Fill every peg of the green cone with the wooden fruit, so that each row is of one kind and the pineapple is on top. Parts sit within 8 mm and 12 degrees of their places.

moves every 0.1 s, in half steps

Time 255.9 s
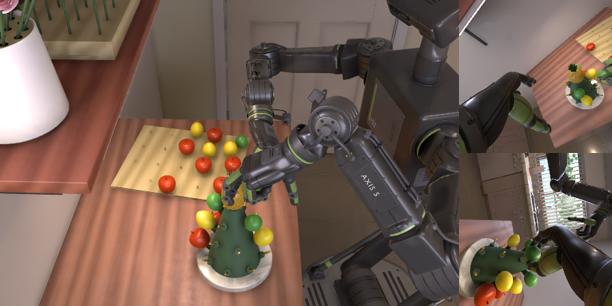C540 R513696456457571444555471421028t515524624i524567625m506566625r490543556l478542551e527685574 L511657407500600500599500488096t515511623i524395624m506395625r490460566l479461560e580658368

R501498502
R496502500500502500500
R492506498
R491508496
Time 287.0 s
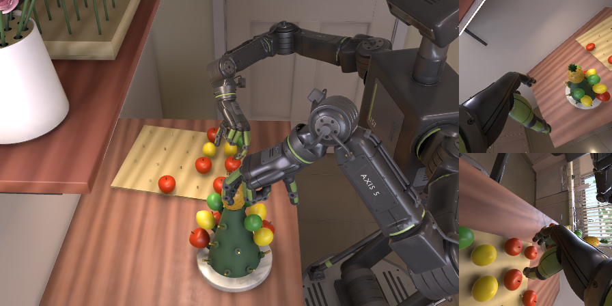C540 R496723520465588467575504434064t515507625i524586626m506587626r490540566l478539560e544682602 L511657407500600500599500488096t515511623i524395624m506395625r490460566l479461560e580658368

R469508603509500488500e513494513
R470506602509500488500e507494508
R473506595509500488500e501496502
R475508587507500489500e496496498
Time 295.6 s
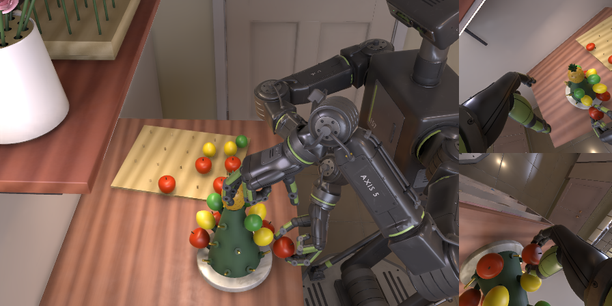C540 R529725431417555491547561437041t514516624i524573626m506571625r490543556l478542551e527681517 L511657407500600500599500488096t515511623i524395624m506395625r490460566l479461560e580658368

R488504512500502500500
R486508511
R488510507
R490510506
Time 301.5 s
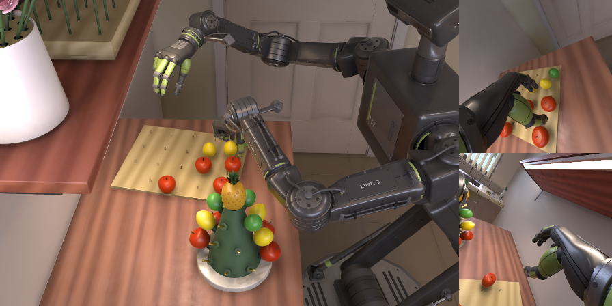C540 R459675521470582451457443430058t515510624i523583626m506583626r490541566l478539559e538688593 L500720517500600500534500406064t515493624i524414625m506413625r490460566l479461560e538686426

L498544508501502502500e501516513
L501530502
L502516499
L502506499
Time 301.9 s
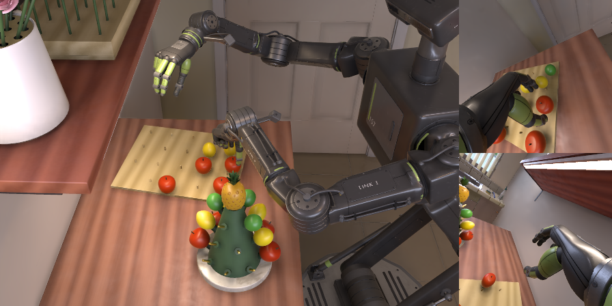C540 R459675521470582451457443430058t515510624i523583626m506583626r490541566l478539559e538688593 L499728519500600500533500406064t515493624i524414625m506413625r490460566l479461560e539689428

hold
hold
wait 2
R502496496
R503496493 L502496496
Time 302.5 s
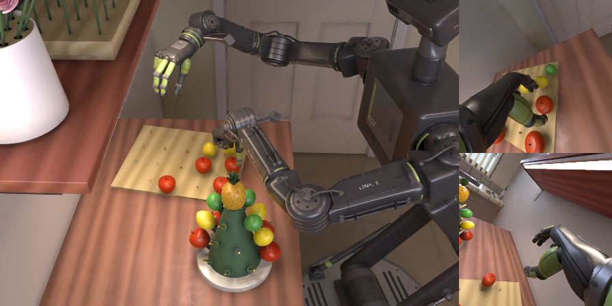C540 R459675521470582451457443430058t515510624i523583626m506583626r490541566l478539559e538688593 L499728519500600500533500406064t515493624i524414625m506413625r490460566l479461560e539689428

R503496493 L501496495
hold
hold
hold
L501514497t500495500i500505500m500505500
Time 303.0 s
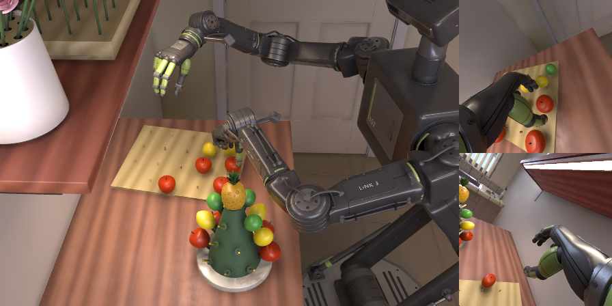C540 R459675520470582451457443430058t515510624i523583626m506583626r490541566l478539559e538688593 L499728518500600500533500406064t515493624i524414625m506413625r490460566l479461560e539689427

L500528496
L500534496t500495500i500505500m500505500
L501532497t500496500i500505500m500505500
L502524499t500496500i500505500m500505500
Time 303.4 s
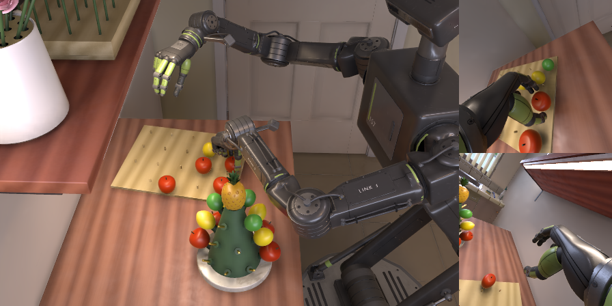C540 R459675520470582451457443430058t515510624i523583626m506583626r490541566l478539559e538688593 L498735518500600500533500406053t515487624i524420625m506419625r490460566l479461560e540693427

L502516499t500496500i500505500m500505500
Lt500496500i500505500m500505500
Lt500496500i500505500m500505500
L503498498t500501500i500502500m500505500
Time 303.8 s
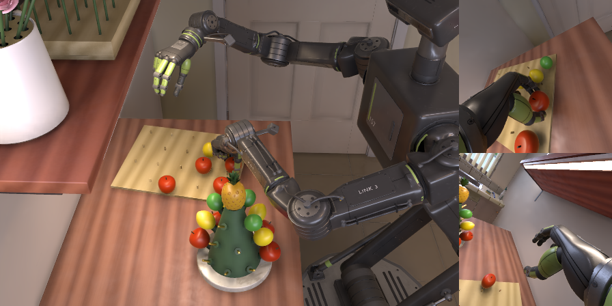C540 R459675520470582451457443430058t515510624i523583626m506583626r490541566l478539559e538688593 L498737518500600500533500406044t515484624i524425626m506425626r490460566l479461560e540694428

Lt500499500m500501500
Lt500491499i499504499m500503499l500500499
L502496499t501483498i499507499m500505498r500500497l501500497
L502480499t501479496i499509498m500508497
L502464496t502481496i499509498r500500497l501499497
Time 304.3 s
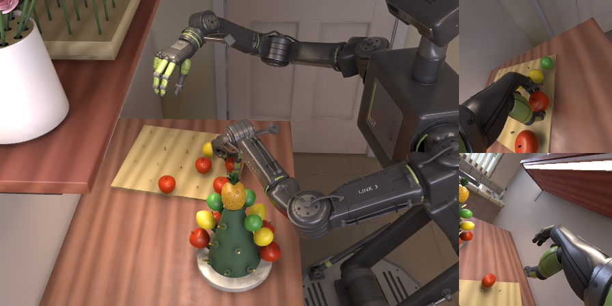C540 R459675520470582451457443430058t515510624i523583626m506583626r490541566l478539559e538688593 L498736518500600500533500406041t515482624i524426625m506427625r490460563l479461557e540693428

L509458480496502500500t502481496i499511498m500510497r500500497l501499497
L515464463491506501500
L520478444482510501500t501481496r500500497l500500498
L523494430474512504500r500499497l500500498
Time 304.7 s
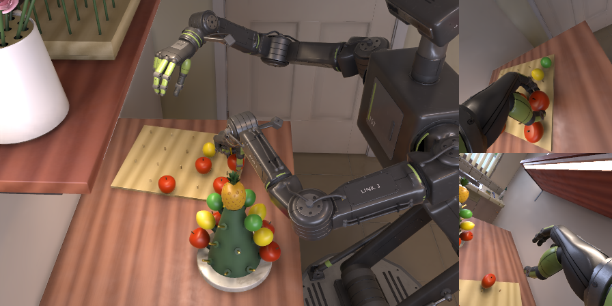C540 R459675520470582451457443430058t515510624i523583626m506583626r490541566l478539559e538688593 L501729511499600493529493405040t515482624i524426625m506427625r490460560l479460554e540689423

L525502422470514504500e502470464
R503498498 L524504420470514504500r500499498l500499498e503472466
L521500419469514502500e504470467
L519496423467514503500
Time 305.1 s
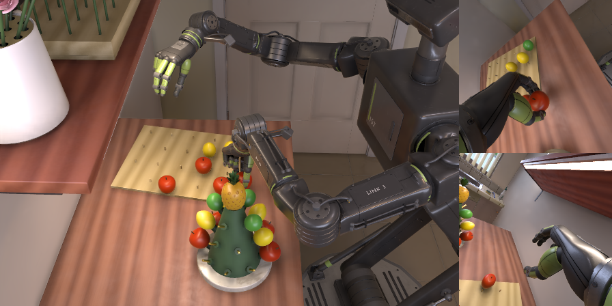C540 R459675520470582451457443430058t515510624i523583626m506583626r490541566l478539559e538688593 L505730493494596471520473406040t515482624i524427625m506427625r490459558l479459552e541683414

L514492431468512505500t502481496r500499499l500499499
L510488436468512505500
L506482445467510503500
L503480454467510503500r499499499
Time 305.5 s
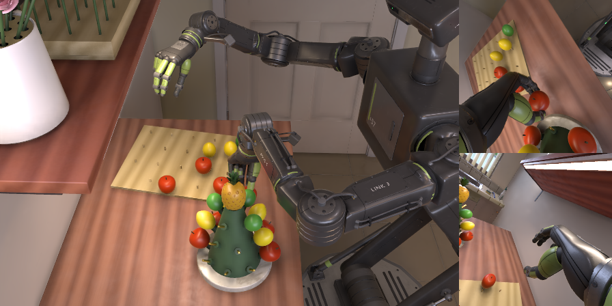C540 R459675520470582451457443430058t515510624i523583626m506583626r490541566l478539559e538688593 L507727478488585450514451414040t515482624i524427625m506427625r490458557l478459551e541676411

L498478466467510503500
L497480472467508503500
L496490477478506502500
L496500481489504502500
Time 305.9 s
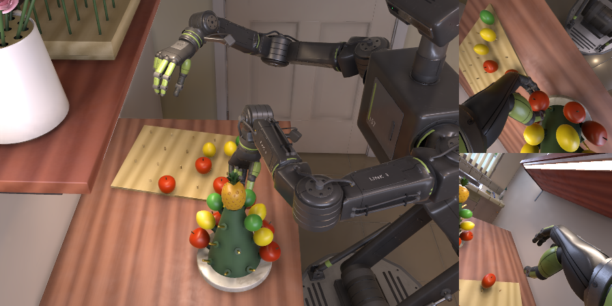C540 R459675521470582451457443430058t515510624i523583626m506583626r490541566l478539559e538688593 L506724471482572433510434426040t515482624i524427625m506427625r490458556l478458551e539671415

L499502487496500500500
L500500493498500501500
hold
L502498499
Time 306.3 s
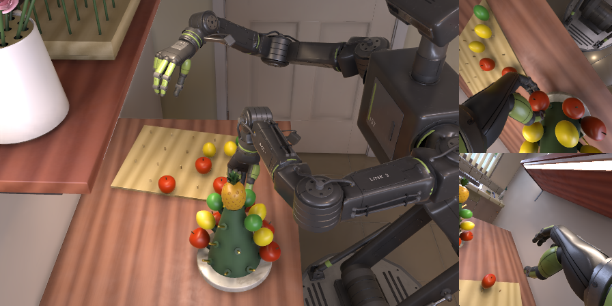C540 R459675520470582451457443430058t515510624i523583626m506583626r490541566l478539559e538688593 L505724469482571432510432427040t515482624i524427625m506427625r490458556l478458551e540671415

L502498499500500500500
hold
hold
L500504493
L497510490498500501500
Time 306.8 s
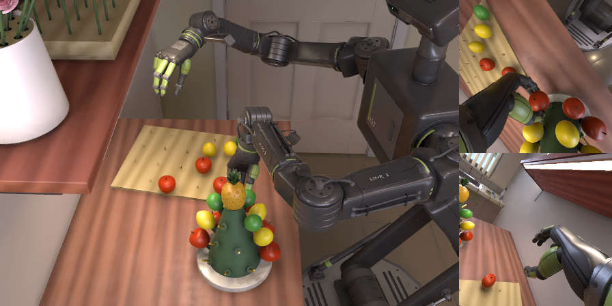C540 R459675520470582451457443430058t515510624i523583626m506583626r490541566l478539559e538688593 L505725469482571432510432427040t515482624i524427625m506427625r490458556l478458551e540671414

L497510488
L498508489
L499510487
L499510487
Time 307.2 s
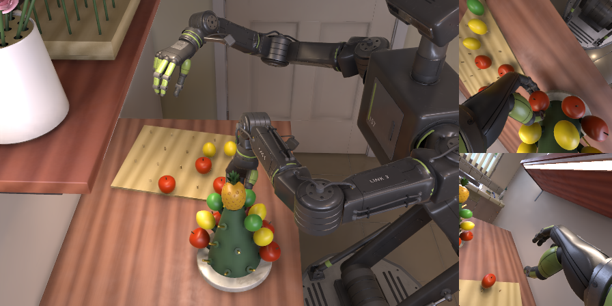C540 R459675520470582451457443430058t515510624i523583626m506583626r490541566l478539559e538688593 L504727467482570431510432428040t515482624i524427625m506427625r490458556l478458551e540672413

L501512486
L500512484
L498512485
L499510487
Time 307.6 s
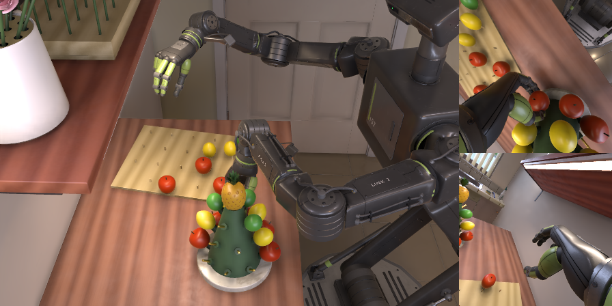C540 R459675520470582451457443430058t515510624i523583626m506583626r490541566l478539559e538688593 L503730464482570431510432428040t515482624i524427625m506427625r490458556l478458551e541674411

L499506491
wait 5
L503498501
hold
hold
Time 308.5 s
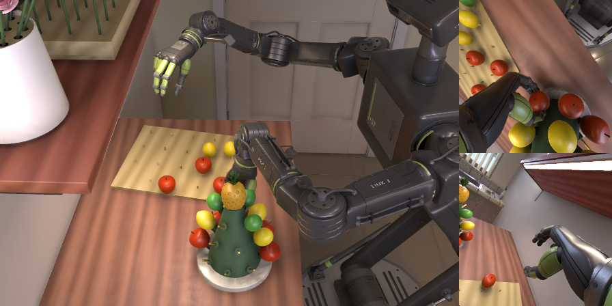C540 R459675520470582451457443430058t515510624i523583626m506583626r490541566l478539559e538688593 L503731463482570431510431428041t515483624i524427625m506427625r490458556l478458551e541674410

Lt501485498i499508499m500507499
L503496501t500495500i500503500m500502500
Lt500501500i500499500m500499500
L503496501t500503500i500497500m500497500
L503494501t500504500i500495500m500495500
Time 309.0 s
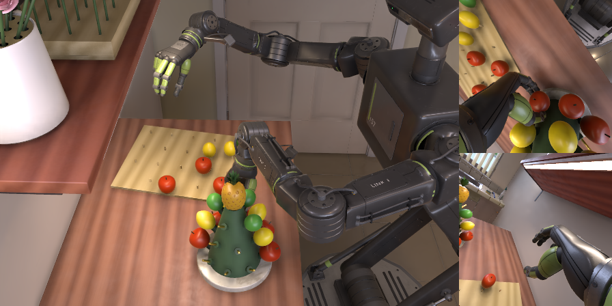C540 R459675520470582451457443430058t515510624i523583626m506583626r490541566l478539559e538688593 L503731464482570431510432428046t515485624i524425626m506425625r490458556l478458551e541674411

L505492504t500507500i500490500m500490500r500500503l500501504
L507482512t500505500i500492500m500492500r500501504l500501503
L508472525t500502500i500496500r500502507l501502506
L511468542504496500500l501501503e489482532
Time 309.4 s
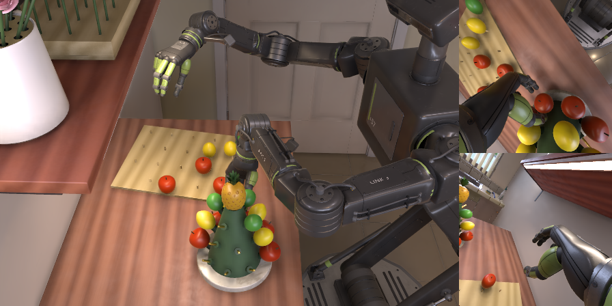C540 R459675520470582451457443430058t515510624i523583626m506583626r490541566l478539559e538688593 L504727468482570431510432428059t515490625i524417626m506416626r490459562l478460556e540673413

L513474557510492501500r500501505l500500503e488484538
Re498496501 L512486570517486501500r500500502l500500502e493502539
L510500578524480502500r500500502e493518535
L507508582528478504500
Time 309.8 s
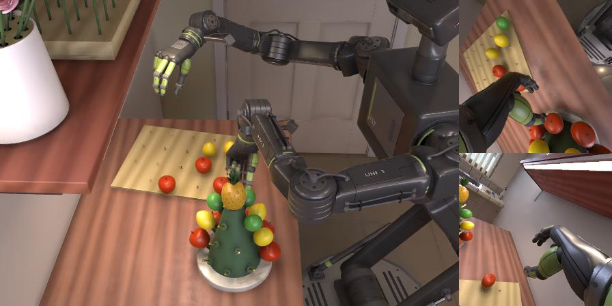C540 R459674521470582451457443430058t515510624i523583626m506583626r490541566l478539559e538687594 L506725484489579440520443420058t515490625i524417626m506416626r490460565l478461558e538672421

L502512585530478503500l501500501
L497510588530478503500
L494504590530478503500
L491498590530480503500e496512547
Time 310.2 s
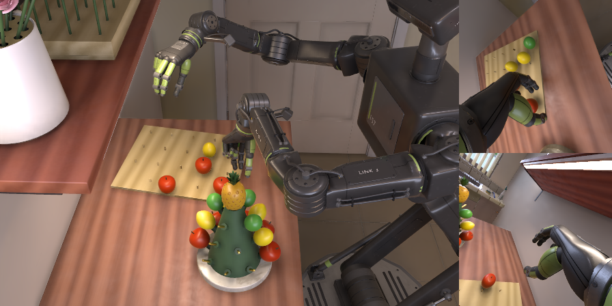C540 R459675520470582451457443430058t515510624i523583626m506583626r490541566l478539559e538687594 L505728505495591458535462414058t515490625i524417626m506416626r490460566l479460559e537678430

L487490587532482502500e495490543
L485484584533482501500e497494542
L481478581533482501500e500504539
L482482571533482501500e499496533
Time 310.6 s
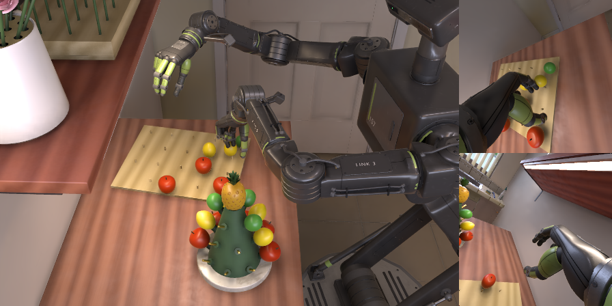C540 R459675520470582451457443430058t515510624i523583626m506583626r490541566l478539559e538688593 L501725524499598480546482413058t515490625i524417626m506416626r490460566l479460559e536677439

L482484562532482502500e500494523
L483494553529484501500e502512522
L487508545523488500500e503524521
L492518526514492501500
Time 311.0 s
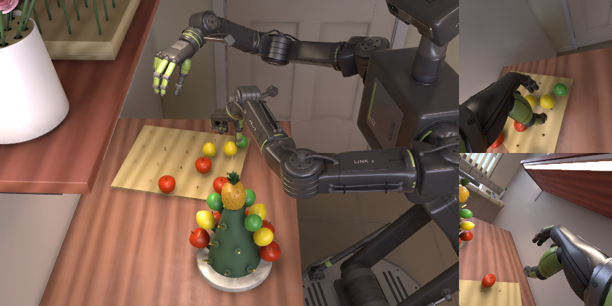C540 R459675520470582451457443430058t515510624i523583626m506583626r490541566l478539559e538688593 L497726536500600498556499417058t515490625i524417626m506416626r490460566l479460559e537678444

L498524508
L501516502
L502506499
hold
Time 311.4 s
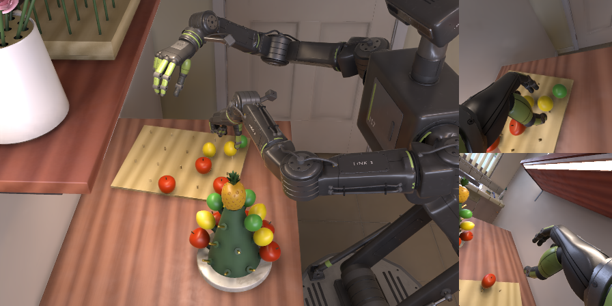C540 R459675520470582451457443430058t515510624i523583626m506583626r490541566l478539559e538688593 L497729537500600499556500417058t515490625i524417626m506416626r490460566l479460559e537681445

hold
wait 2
L503512498t500495500i500505500m500505500
L505524497
L505528497m500505500
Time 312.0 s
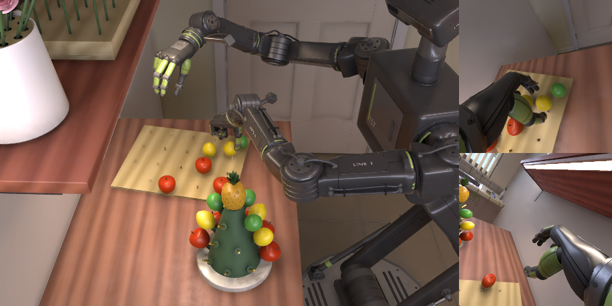C540 R459675520470582451457443430058t515510624i523583626m506583626r490541566l478539559e538688593 L497732537500600499556500417052t515487625i524421626m506420626r490460566l479460559e537683444

L503526498t500496500i500505500m500505500
L502522499t500496500i500506500m500505500
L503514498t500496500i500506500m500505500
L503504498t500496500i500506500m500506500
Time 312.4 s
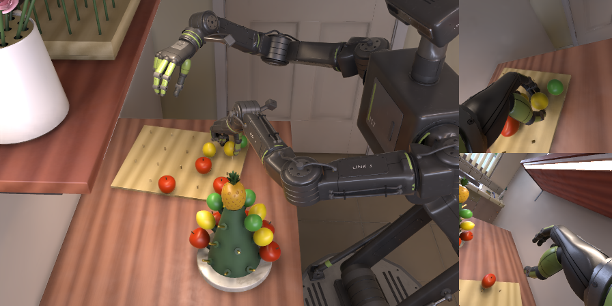C540 R459675520470582451457443430058t515510624i523583626m506583626r490541566l478539559e538688593 L497737537500600499556500417041t515482625i524427626m506426626r490460566l479460559e538686445

Lt500496500i500506500m500506500
Lt500495500i500506500m500506500
Lt500495500i500501500m500506500
Lt500499499i499503499m500501499
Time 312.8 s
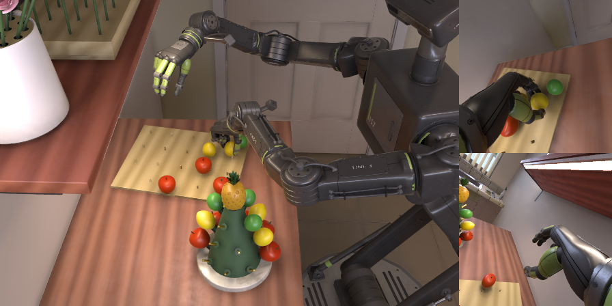C540 R459675520470582451457443430058t515510624i523583626m506583626r490541566l478539559e538688593 L497737537500600499556500417033t515479625i524430626m506432626r490460566l479460559e538686445

Lt501492498i499507498m500503498r500500499
Lt501485496i499510497m500506497r500500497l500500497
L503494498t501485497i499509498
L503478498r500500497l501500497
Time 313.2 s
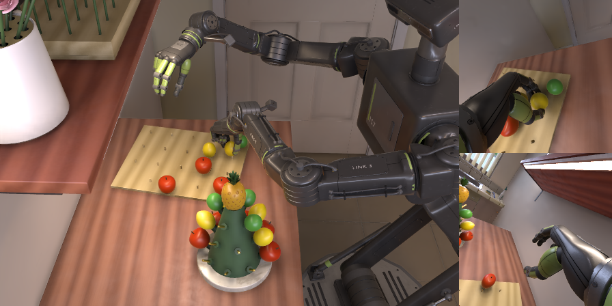C540 R459675520470582451457443430058t515510624i523583626m506583626r490541566l478539559e538688593 L497737537500600499556500417031t515478624i524431625m506433625r490460563l479460557e538686445

L501458497r500500497l501499498
L494442487t502486497l501499498
L486432473502500499500t502485497i498509498r500500497l500500498
L475428454503496498500m500506498r500499497l500500498e494452464
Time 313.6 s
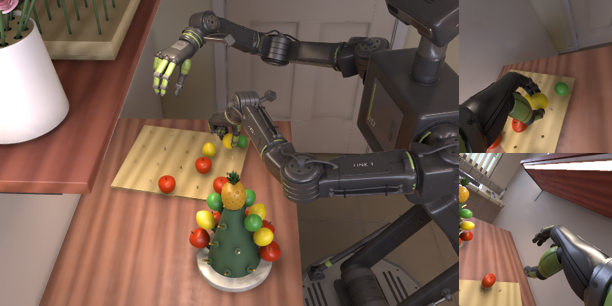C540 R459675520470582451457443430058t515510624i523583626m506583626r490541566l478539559e538688593 L496726534500600500556500417031t515478624i524431626m506433625r490460561l479460554e537681442

L464430436507492496500i499510498l500500498e495444449
L458434423511486491500t502484497r500499497l500499498e499460440
L458442415514482489500r500499498l500499498
L460446410516478488500t502483496i498510497
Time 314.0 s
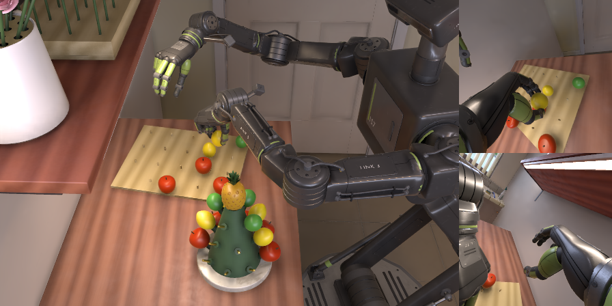C540 R459675520470582451457443430058t515510624i523583626m506583626r490541566l478539559e538688593 L487712519505600508564503423031t515478624i525431626m506433625r490459557l478459552e537672429

L463450408516476488500i498511497r500499499l500499499
L466456404516476488500
L466456401516476488500t503482496m500507498r500499499
L471462401516476488500r500499499
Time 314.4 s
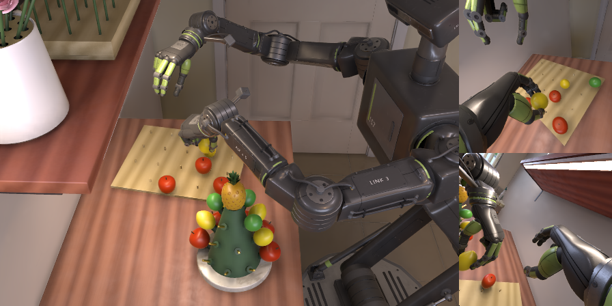C540 R459675520470582451457443430058t515510624i523583626m506583626r490541566l478539559e538688593 L479702499511597522577506436031t515478624i525432626m506433625r490458556l478458551e540672414

L473464397516474488500
L479468396516476488500
L483470394515474491500
L490474394515474491500
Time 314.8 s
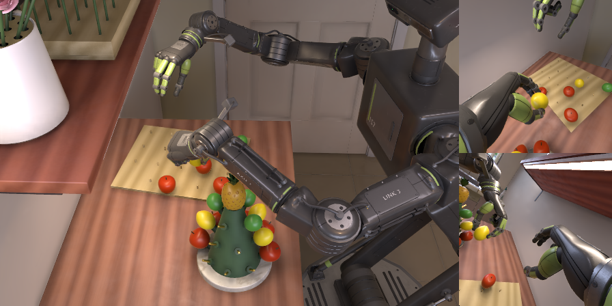C540 R459675520470582451457443430058t515510624i523583626m506583626r490541566l478539559e538688594 L474695477513592536588506453031t515478624i525432626m506433625r490457556l478458551e546673400

L494476394515474491500
L500480391516472492500
L506484394516472492500e549506438
L512488395519470493500e553504437
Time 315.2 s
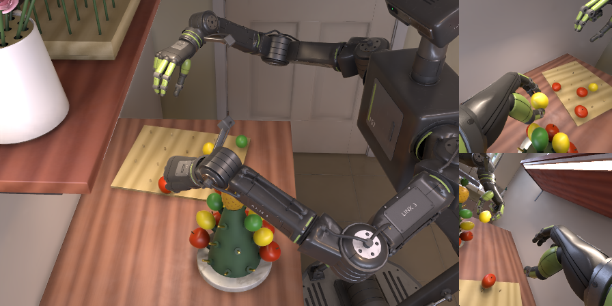C540 R459675520470582451457443430058t515510624i523583626m506583626r490541566l478539559e538688594 L473691454510586550596505473031t515478624i525432626m506433625r490457556l478458551e555675386

L516492399517470494500
L526500403517470494500
L532502406519470496500
L540508408519470496500
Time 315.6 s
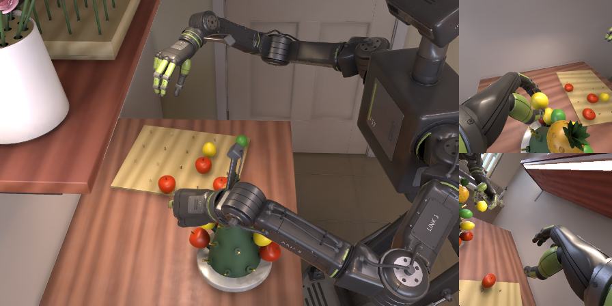C540 R459675520470582451457443430058t515510624i523583626m506583626r490541566l478539559e538688594 L478691434500578563600503496031t515478624i525432626m506433625r490457556l478458551e570678373

L549512410519472496500
L558520414514480496500
L566526423508488498500e591498461
L568534438503494498500
